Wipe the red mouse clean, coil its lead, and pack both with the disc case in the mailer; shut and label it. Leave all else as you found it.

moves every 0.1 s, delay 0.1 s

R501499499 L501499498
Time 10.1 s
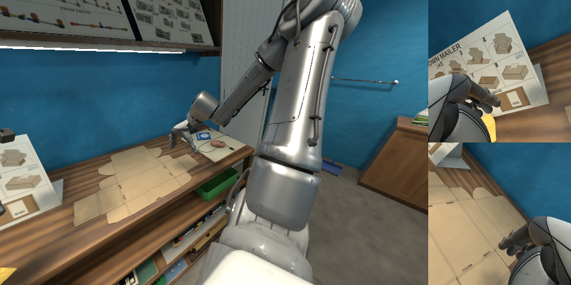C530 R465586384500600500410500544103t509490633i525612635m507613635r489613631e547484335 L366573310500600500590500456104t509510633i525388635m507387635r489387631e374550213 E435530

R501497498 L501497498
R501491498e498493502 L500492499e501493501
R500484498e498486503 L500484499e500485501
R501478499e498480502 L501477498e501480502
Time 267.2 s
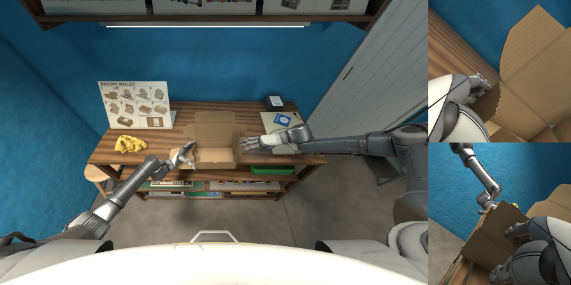C553 R555662357464593502407464504075t516539637i526627628m506635631r485641619e629571300 L476672361600508498498499400104t506534618i526366619m507368623r488368620e396634262 E500552

Rt497479495m500491501r502481507
Rt499493498 Lt500494504
Rm500497500r500496501 Lt500494504
Lt500494504i500501500
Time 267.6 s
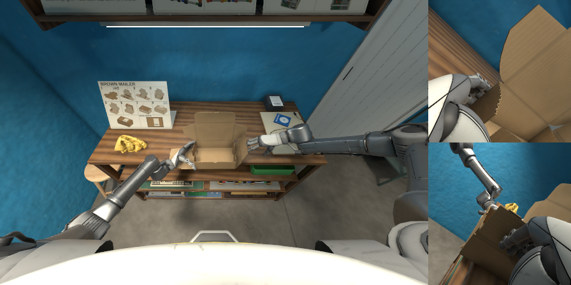C553 R555662357464593502407464504103t509491633i525613635m506614635r489613631e629571300 L476672360600508498498499400104t506534619i525367620m507368623r489368620e396634262 E500552

R498498500t501504501i500497501m500498500r500499500 Lt500494504
R495494503500499498500i500496501m500499500r500496500 Lt500494504
R491490507500498497500t500511502i500495501m500498500r500494500 Lt500494504
R489488509500497496500t501523503i499488503m500494501 Lt500494504i501500501
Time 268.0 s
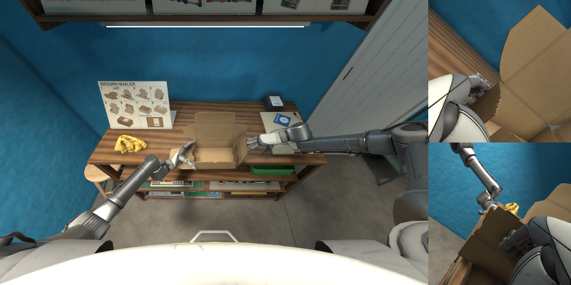C553 R554661358466594501406466503100t509494634i525609636m506611635r489610632e628570301 L476672361600508498498499400104t506534619i525367619m507368623r489368620e396634262 E500552

R489489509500498498500t501525502i499488503m500493501r500497500 Lt500494504
R490494505500499505500t501534498i499481502m500490500r500498500 Li501501501
R491499501500499512500t500524497 Lt500494503
R491502499500500515500t500523493i500483497m500484498r500496500 Lt500494503i500501500
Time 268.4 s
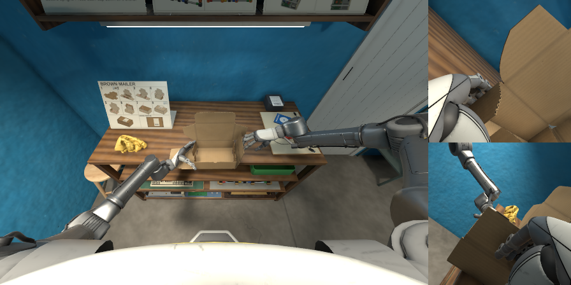C553 R550658360463593500407463501053t514526636i524591639m506601636r489605631e626568304 L476672360600508498499499400104t506533620i526367620m507368623r489368620e396634262 E500552

R490503499500500515500t497480499i501505497m500490499r500487500 Lt500494503
R488503499500500513500t495471500i501511497m500496499r500491500 Lt500494504
R486502499500500512500t498486502i501498499m500490500r500480500 Lt500494504
R485501499500501511500t500499500i500494499m500492500r500489500 Lt500494504
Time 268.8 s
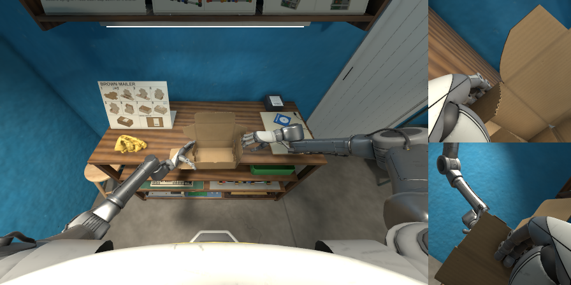C553 R545658361444583500417444500061t513514634i525592636m506590635r489595631e623579302 L476672360600508498498499400104t506534619i526367620m507368623r489368620e396634262 E500552

R485501499500501509500t499497500i500502500m500502501r500501500
R485500499500500505500t499492500m500510501r500509500
R485498500t500499500i500501500m500504501r500501500 Li500501501
R485498500t500500499i500500499m500502500r500499500 Lt500494503
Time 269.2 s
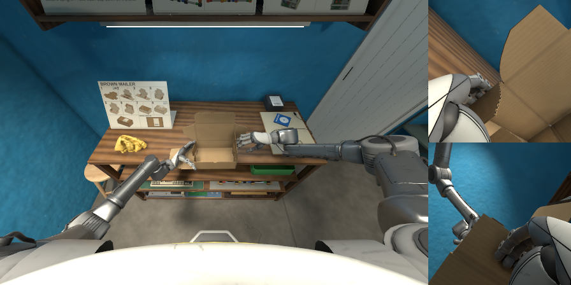C553 R538658361436577500423436501063t512511634i525590636m506591636r489592632e620586302 L476672360600508498498499400104t506533620i526367620m507368623r489368620e396634262 E500552

R485498499t500502500i500499500m500498500 Lt500494503
R485499499r500500499
R485500499t500503500i500500501m500499500r500497500 Lt500494504r499504502
R485501499t500505500i500499500m500499500r500497500 Lt500494504
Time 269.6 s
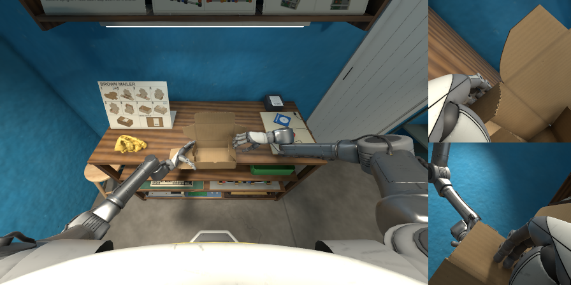C553 R532658361436577500423436501057t512513634i524586635m506587635r489589631e619586303 L476672361600508499499499400104t506534619i526367620m507368623r489368620e396634262 E500552

R485503499t501510499i500495499m500498499 Lt500494504
R484508499t500501500i500501500m500501500
R484512500
R488510500500500496500i501505500
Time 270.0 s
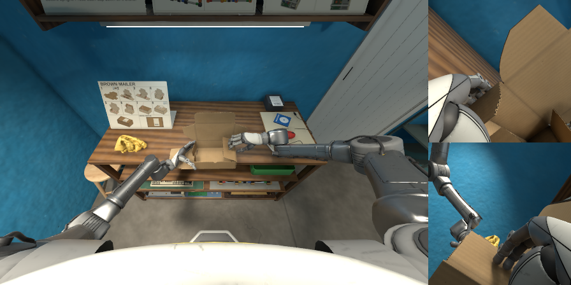C553 R526660361436576500424436501048t513519634i524584635m506584634r489587632e616589304 L476672361600508498499499400104t506533619i526367620m507368623r488368620e396634262 E500552

R493507499500500491500i500501500m500502501
R496504499501500489500
R496505499501500488500i500498500m500499501r500498500 Lt500494503
R496505499500500488500t500506500i500498500m500499500r500495500 Lt500494503
